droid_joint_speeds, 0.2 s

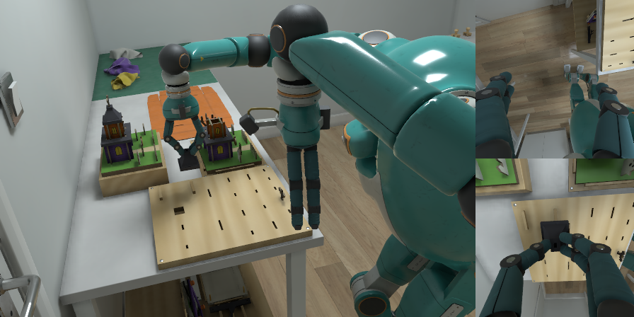R joints 102 48 -61 80 -92 99 40, 572 -127 134, 1 1 -100, -97 -24 -1, 12, tips 0 -14 146, 12 15 146, -12 15 147. L joints 92 101 -34 127 -57 107 -32, 329 308 272, 0 0 -100, 0 -100 0, 126, tips 0 75 145, 12 -74 147, -12 -74 147. Torso joints 426. Base. Camera 392 857 631, 4 -88 -48, -100 -1 -7

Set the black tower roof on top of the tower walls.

[-0.09, 0.62, 0.17, 0.44, 0.20, 0.15, -0.13, 1.00, 0.000, 0.000, 0.000, 0.000, 0.000, 0.000, 0.000, 0.000, 0.000, 0.00, 0.00, 0.00, 0.00, 0.00, 0.00, 0.00, 0.00, 0.000, 0.000, 0.000, 0.000, 0.000, 0.000, 0.000, 0.000, 0.000, 0.000, 0.000, 0.000, 0.00]
